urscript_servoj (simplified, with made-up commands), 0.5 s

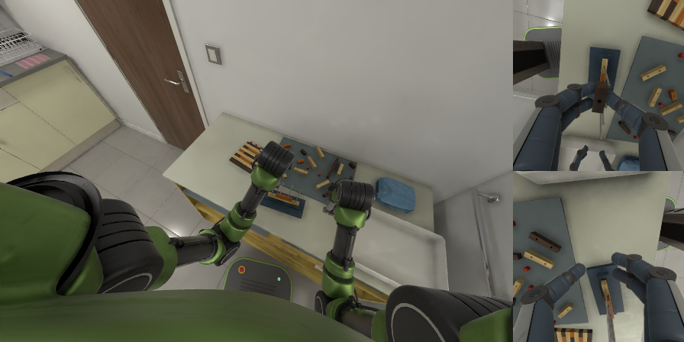R joints -4 -7 140 -12 -95 -166, 418 -219 155, 0 0 -100, -97 26 0, 34, tips 0 -26 146, 12 25 147, -12 25 147. L joints -34 13 131 -17 -106 -164, 443 9 221, 0 -1 -100, 99 -14 0, 12, tips 0 16 145, 12 -11 147, -12 -13 147. Torso joints 678. Base. Camera 102 14 801, 53 11 -84, 21 -98 0
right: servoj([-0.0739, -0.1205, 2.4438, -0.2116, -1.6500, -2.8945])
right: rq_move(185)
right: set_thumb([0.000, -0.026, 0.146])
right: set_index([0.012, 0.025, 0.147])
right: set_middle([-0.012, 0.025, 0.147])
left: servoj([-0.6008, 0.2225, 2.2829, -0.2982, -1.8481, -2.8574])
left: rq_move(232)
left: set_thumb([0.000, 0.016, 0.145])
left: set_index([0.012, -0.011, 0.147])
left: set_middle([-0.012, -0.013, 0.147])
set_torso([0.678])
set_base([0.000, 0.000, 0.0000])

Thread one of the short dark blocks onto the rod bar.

right: set_index([0.012, 0.026, 0.147])
left: servoj([-0.5947, 0.2435, 2.2418, -0.3184, -1.8523, -2.8312])
left: rq_move(255)
left: set_thumb([0.000, 0.012, 0.143])
left: set_index([0.012, -0.007, 0.145])
left: set_middle([-0.012, -0.009, 0.146])
set_base([0.000, 0.000, -0.0005])
